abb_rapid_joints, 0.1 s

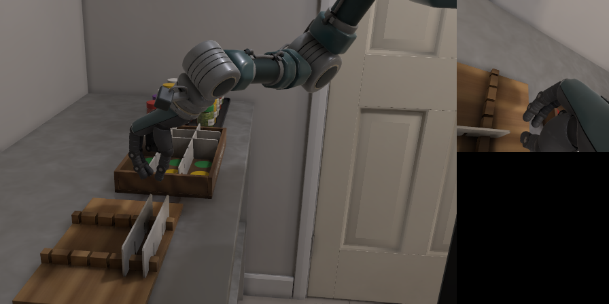R joints 26 20 -58 101 -6 -91 78, 490 -25 98, 2 -2 -100, 93 -38 2, 12, tips 15 33 124, 23 60 125, 6 60 125, -10 40 66, -21 39 59. Torso joints 872. Base. Camera 283 761 446, 9 -93 -36, -99 -10 3
MoveAbsJ [25.8,19.7,-58.4,101.4,-5.5,-91.5,78.1], vmax, fine, tool0;
g_MoveTo 11.8;
Set_thumb [14.7,33.4,124.5];
Set_index [23.4,60.3,125.3];
Set_middle [5.8,60.1,125.3];
Set_ring [-9.8,40.4,66.0];
Set_little [-21.4,38.5,58.9];
Set_torso [872.5];
Set_base [0.0,0.0,0.0];

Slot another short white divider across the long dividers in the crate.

MoveAbsJ [27.6,17.3,-61.9,99.9,-4.5,-87.4,73.4], vmax, fine, tool0;
g_MoveTo 11.6;
Set_thumb [14.7,33.2,124.5];
Set_index [23.2,60.4,125.4];
Set_middle [5.8,60.2,125.3];
Set_ring [-9.9,40.6,65.5];
Set_little [-20.8,38.6,58.5];
Set_base [-0.2,-0.1,0.0];
